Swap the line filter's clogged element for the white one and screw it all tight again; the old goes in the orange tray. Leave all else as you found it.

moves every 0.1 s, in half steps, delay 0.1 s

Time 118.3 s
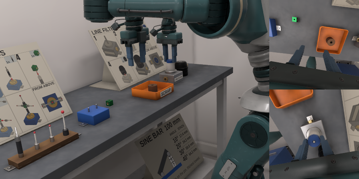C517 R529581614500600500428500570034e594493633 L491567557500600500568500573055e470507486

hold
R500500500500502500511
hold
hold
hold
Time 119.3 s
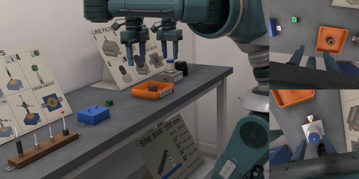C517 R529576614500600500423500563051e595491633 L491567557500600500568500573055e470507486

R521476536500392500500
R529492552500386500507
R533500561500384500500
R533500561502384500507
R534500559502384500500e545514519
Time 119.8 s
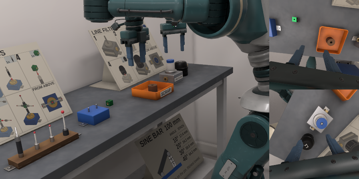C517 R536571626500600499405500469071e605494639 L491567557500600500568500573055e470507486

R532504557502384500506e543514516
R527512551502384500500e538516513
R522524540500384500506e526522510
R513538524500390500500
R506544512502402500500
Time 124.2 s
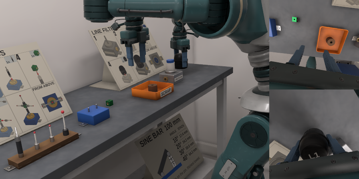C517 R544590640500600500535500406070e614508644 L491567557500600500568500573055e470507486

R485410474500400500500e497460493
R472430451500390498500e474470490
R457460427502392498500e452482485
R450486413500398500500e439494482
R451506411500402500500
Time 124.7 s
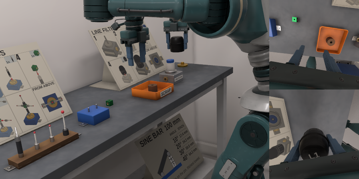C517 R539570630500600500594500466070e611500642 L491567557500600500568500573055e470507486

R455520420500406500500
R471544448500430502500
R488562481500458502500
R498568498500480500500
R500560500
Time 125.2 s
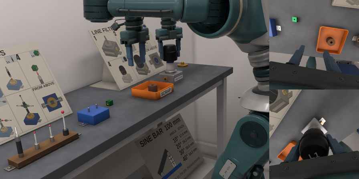C517 R529578614500600500593500536070e598505638 L491567557500600500568500573055e470507486

R500540500
R500524500
R500514502
R500512500
hold
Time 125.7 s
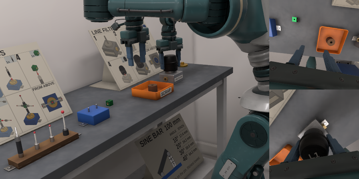C517 R529588614500600500592500538070e596511638 L491567557500600500568500573055e470507486

hold
hold
R500500500500530502500
R500500500498562502500e500496500
R500500500498590502500
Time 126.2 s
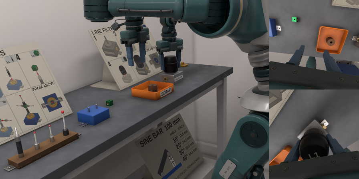C517 R529589614500600500595500531070e596511638 L491567557500600500568500573055e470507486

R500500500498604502500
R500500500498612502500
R500500500500614502500e497490497
R500500500500612500500
R500500500498612500500
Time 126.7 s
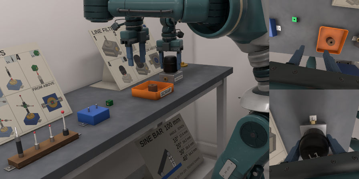C517 R529589614500600500581500442070e596509638 L491567557500600500568500573055e470507486

R500500500498614500500
R500500500498614500500
R500500500496614499500
R500500500496614499500
R500500500494614499500e498492500
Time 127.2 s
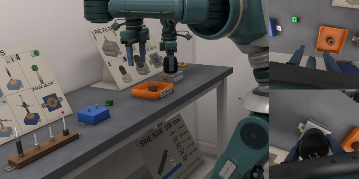C517 R529589614499600501482501402070e596508637 L491567557500600500568500573055e470508486

R500500500494614499500
R500500500496614501500
R500500500496614501500
R500500500498614502500
R500500500498614502500
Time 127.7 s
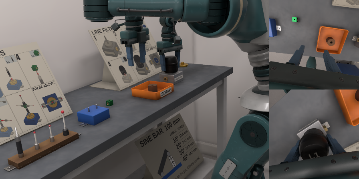C517 R529589614501600499406501466070e595507637 L491567557500600500568500573055e470507486

R500500500498612502500e498488498
R500500500498610502500
R500500500500596500500
R500500500500578500500
R500500500500546500500
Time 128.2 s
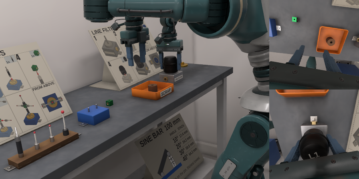C517 R529589614500600499418500557070e594504636 L491567557500600500568500573055e470507486

hold
hold
hold
R500500500502500500510
hold
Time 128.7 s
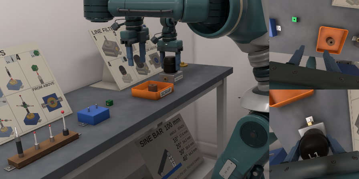C517 R529589614500600499426500568071e594504636 L491567557500600500568500573055e470507486

hold
hold
R500500502500486498500
R500500500500464500500
R500500500500436500500
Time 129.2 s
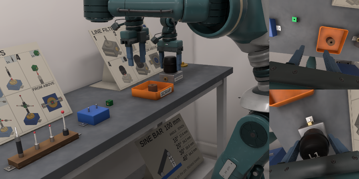C517 R529589614500600500422500562080e594504636 L491567557500600500568500573055e470507486

R500500500500410500500
R500498500502392500500
R500500500502388500500
R500500500502388500500
R500500500500388500500
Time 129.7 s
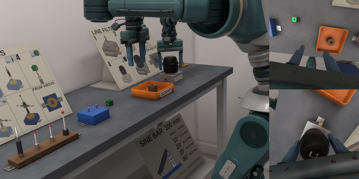C517 R529589614500600500402500479080e595507637 L491567557500600500568500573055e470507486

R500500500500386500500e500502500
R500500500502386500500
R500500500502386500500
R500500500500388500500
R500500500500388502500
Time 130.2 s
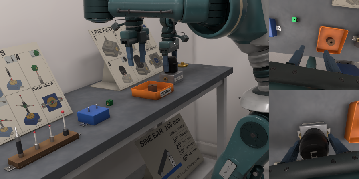C517 R529589614500600500459500409080e595508637 L491567557500600500568500573055e470507486

R500500500502386502500
R500500500502388500500e500500500
R500500500502388500500
R500500500502386500500
R500500500500386500500
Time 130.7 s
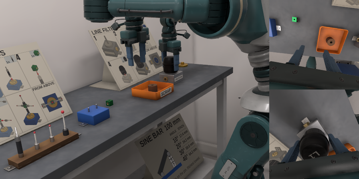C517 R529589614500600500557500418080e596509637 L491567557500600500568500573055e470507486

R500500500500388500500
R500500500502388500500e500500500
R500500500502398500500
R500500500502420500500
R500500500500450500500
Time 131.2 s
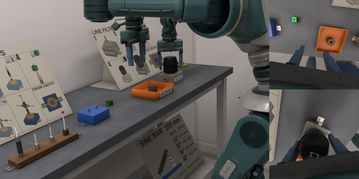C517 R529589614500600500599500512080e596511638 L491567557500600500568500573055e470507486

R500500500500476500500
hold
hold
R500500500500500500474
hold
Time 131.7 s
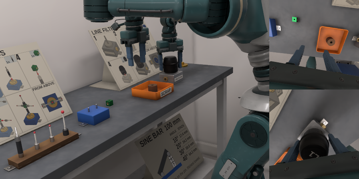C517 R529589614500600500596500528080e596511638 L491567557500600500568500573055e470507486

hold
hold
R500500500500514500500
R500500500500538500500
R500500500498566500500
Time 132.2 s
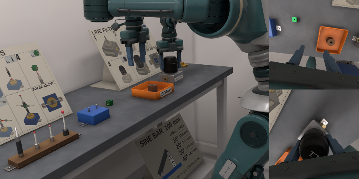C517 R529589614499600500598500521070e596511638 L491567557500600500568500573055e470507486

R500500500498592500500e495492497
R500500500498608500500
R500500500498614500500
R500500500498614500500
R500500500498612498500
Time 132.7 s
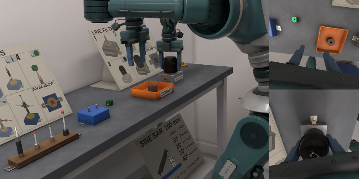C517 R529589614499600500578501437070e596509638 L491567557500600500568500573055e470507486

R500500500498612498500
R500500500498614500500
R500500500496614499500e495490497
R500500500496614499500
R500500500496614499500
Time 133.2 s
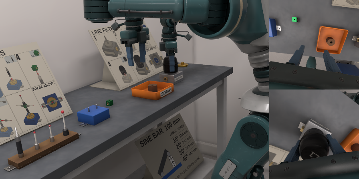C517 R529589614500600501496501400070e595508637 L491567557500600500568500573055e470507486

R500500500496614501500
R500500500496614501500
R498500500495612503500
R498500500495614503500
R498500500497614503500
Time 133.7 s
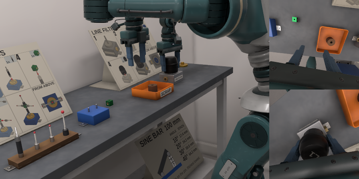C517 R529589614501600501407502462070e594507636 L491567557500600500568500573055e470507486

R498500500497614503500e504490501
R498500502499612504500
R498500502499600504500
R500500502501582504500
R500500502501554504500
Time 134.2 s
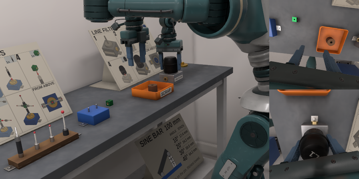C517 R529590614501600499417502555070e594505636 L491567557500600500568500573055e470507486

R500500502502524502500
hold
hold
R500500502503500503510
hold
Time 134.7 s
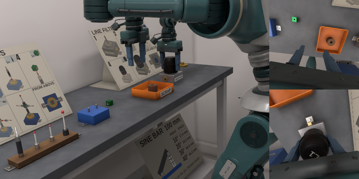C517 R529590614501600499427501569070e594505636 L491567557500600500568500573055e470507486

hold
hold
R500500500500496500500
R500500500500476500500
R500500500500450500500
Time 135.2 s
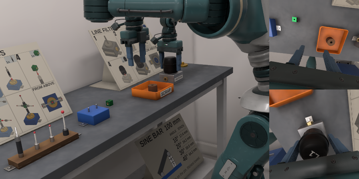C517 R529590614500600500423500564080e594505636 L491567557500600500568500573055e470507486

R500500498500420500500
R500500500500400500500
R500500500502390500500e498502500
R500500500502388500500
R498500498502386500500
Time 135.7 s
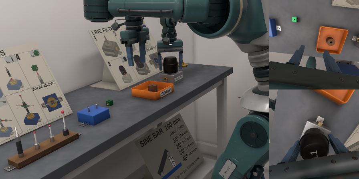C517 R529590614500600500400500491080e595506637 L491567557500600500568500573055e470507486

R500500500500386500500
R500500500500386500500
R500500500502386500500
R500500500502386500500
R500500500500386500500e502498500
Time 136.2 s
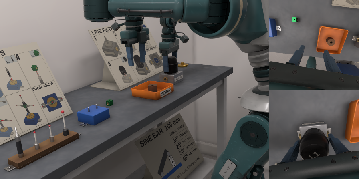C517 R529589614500600500458500409080e595508637 L491567557500600500568500573055e470507486

R500500500500388500500
R500500500502388500500
R500500500502386500500
R500500500500386500500
R500500500500388500500
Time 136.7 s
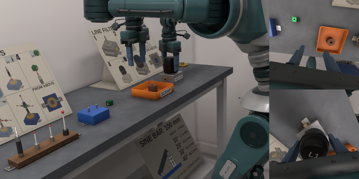C517 R529589614500600500557500418080e596509637 L491567557500600500568500573055e470507486

R500500500502388500500
R500500500502386500500e500500500
R500500500500390500500
R500500502500408500500
R500502500500432500500
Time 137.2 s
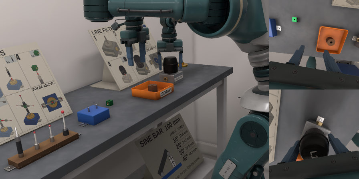C517 R529589614500600500599500511080e596511638 L491567557500600500568500573055e470507486

R500500500500462500500
hold
hold
R500500500500500500474
hold
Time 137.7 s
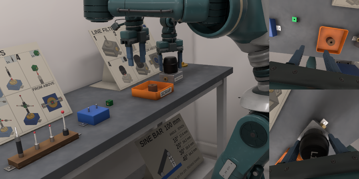C517 R529590614500600500596500527080e596511638 L491567557500600500568500573055e470507486

hold
hold
R500500500500506500500
R500500500500536500500
R500500500500570500500
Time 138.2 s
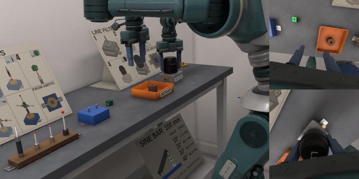C517 R529590614500600500597500523069e596511638 L491567557500600500568500573055e470507486

R500500500500596500500e495490497
R500500500498608500500
R500500500498612500500
R500500500498612500500
R500500500498614500500
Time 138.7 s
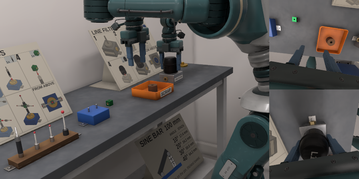C517 R529590614500600500578501437069e596510638 L491567557500600500568500573055e470507486

R500500500498614500500
R498500500498612500500e495492497
R498500500496614499500
R498500500496614501500
R498500500496614501500
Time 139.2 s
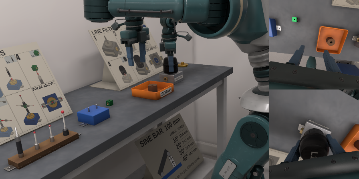C517 R529590614500600502475502403069e595508637 L491567557500600500568500573055e470507486

R498500500496614501500
R498500500495612503500
R498500502497612503500e502492500
R498500502497614503500
R498502502497614503500
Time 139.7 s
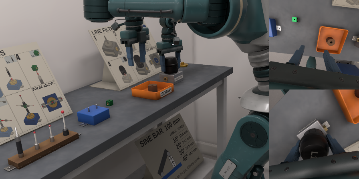C517 R529590614501600501408502462069e594508637 L491567557500600500568500573055e470507486

R498502502499612504500
R500500502499604504500
R500500502499590504500e504490501
R500500502502560502500
R500500502502536502500
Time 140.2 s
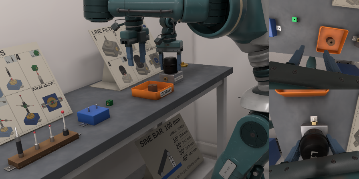C517 R529590614501600499413501549069e594506636 L491567557500600500568500573055e470507486

R500500502502526502500
R500500502502522500500
R500500502502516500500
R500500502502512500500
R500500502502510502500
